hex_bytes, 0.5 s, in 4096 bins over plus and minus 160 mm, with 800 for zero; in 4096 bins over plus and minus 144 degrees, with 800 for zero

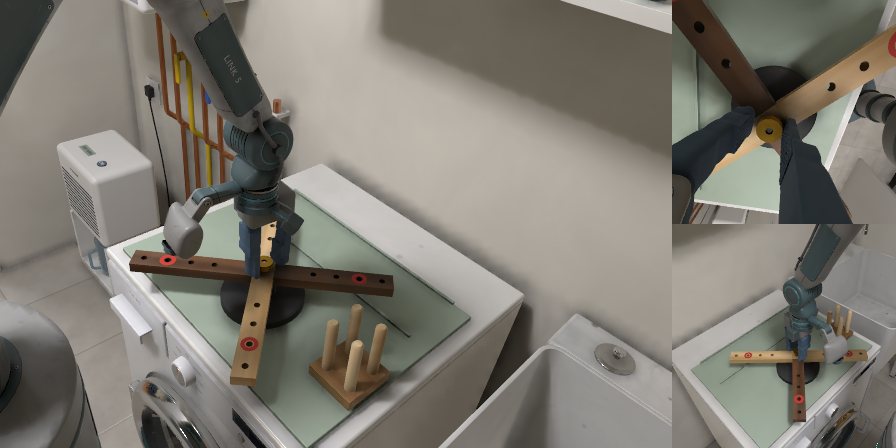R -72 625 690, 0 100 0, -78 0 -62, 37. Camera 716, 6 60 80, 99 -10 0

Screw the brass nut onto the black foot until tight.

8A87AA804800801547FF6
